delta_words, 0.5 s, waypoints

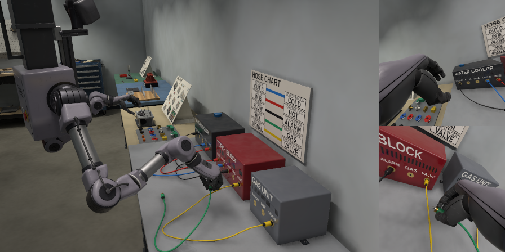R 65 626 1094, 3 99 16, 100 -2 -8, 11, tips 15 34 124, 22 60 125, 5 59 125, -12 42 56, -28 40 51. L -318 466 1706, 68 73 4, -60 58 -55, 41, tips 15 -19 124, 23 -75 125, 5 -74 125, -13 -75 122, -34 -75 109. Base. Camera 726, -1 32 95, 100 3 0

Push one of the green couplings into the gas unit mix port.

R left 4 down 2 away 2 tipaway 0 close 10t502515495i499491497m500493497r500500500l500500500 L left 2 away 2 tipaway 0 open 1t501500500i500501500m500500500r500500500l500500500 B504490504
